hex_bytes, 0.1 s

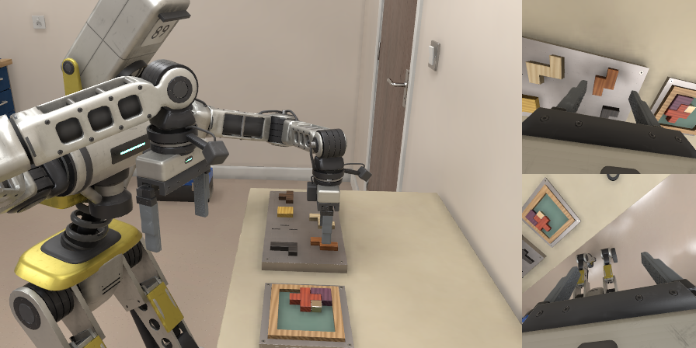R -122 347 659, 0 100 0, -46 0 -89, 110. L 148 550 1019, 0 100 0, -6 0 -100, 76. Base. Camera 620, 0 37 93, 100 0 0

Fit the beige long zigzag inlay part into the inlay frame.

8008008008008008000008086E4802800800800502800800800
